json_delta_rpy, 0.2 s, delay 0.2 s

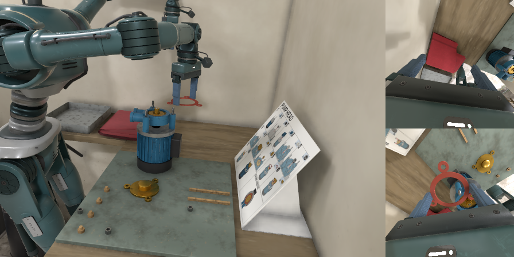R 482 -23 273, 1 0 -100, -60 -80 0, 91. L 440 373 396, 0 0 -100, 0 -100 0, 110. Base. Camera 394 -969 553, 12 92 -38, 99 -10 8

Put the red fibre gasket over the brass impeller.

{"right": {"position": {"x": -25.2, "y": 2.5, "z": -2.0}, "rotation": {"roll": 0.0, "pitch": 0.2, "yaw": 7.8}, "grip": 0.77}}
